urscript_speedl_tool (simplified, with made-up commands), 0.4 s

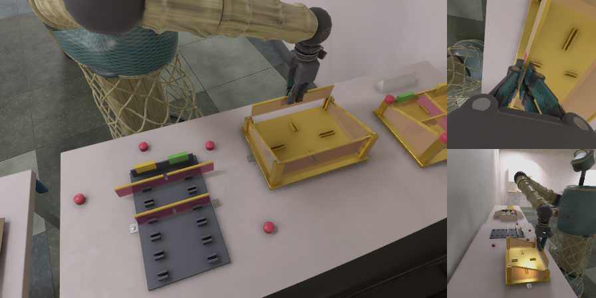R 209 621 636, -1 100 0, 31 0 -95, 4. Base. Camera 736, -1 82 58, 100 1 0

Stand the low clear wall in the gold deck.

speedl(in_tool([0.000, 0.000, 0.065, 0.00, 0.00, 0.00]), a=5)
rq_move(255)
set_base([0.000, 0.000, 0.000])
